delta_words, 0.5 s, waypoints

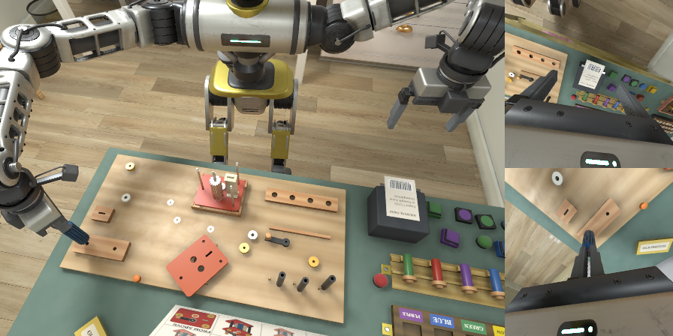R -401 594 238, 0 100 0, 72 0 -69, 7. L 346 471 407, 0 100 0, 100 0 -6, 110. Base. Camera 742, 0 84 54, 100 0 0

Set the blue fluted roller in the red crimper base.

R right 155 up 89 away 73 tipaway 0 close 7 L right 0 B500500500
